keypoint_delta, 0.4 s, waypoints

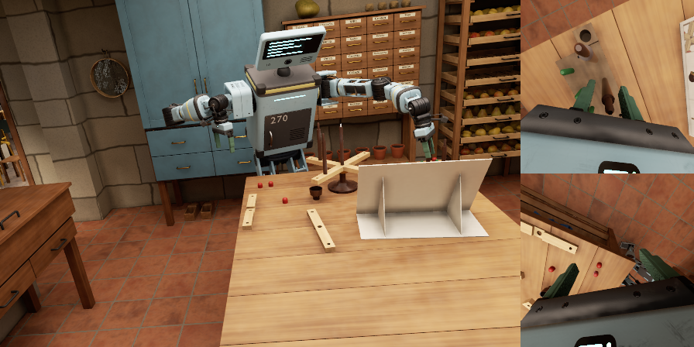R -223 540 1758, 0 100 0, -60 0 80, 110. L 668 621 1627, 20 97 -16, -62 0 -79, 43. Base. Camera 1567, -4 36 93, 99 11 0

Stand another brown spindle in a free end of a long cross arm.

R500500500 L500505499527500534474500467 B500500500
